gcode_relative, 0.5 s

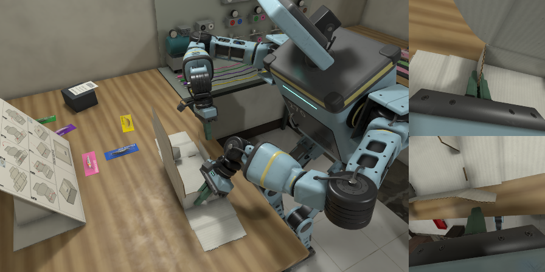R 451 -137 873, 1 31 -95, -4 -95 -31, 0. L 608 97 847, 65 -3 -76, -4 -100 0, 3. Base. Camera 826 596 1550, -34 -69 -63, -90 44 -1

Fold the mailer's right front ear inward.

T1 G91 G1 X63.6 Y-21.7 Z-16.1 A0.3 B0.1 C-0.2 S0.0
T2 G91 G1 X0.0 Y0.0 Z0.0 A0.0 B0.0 C0.0 S0.0
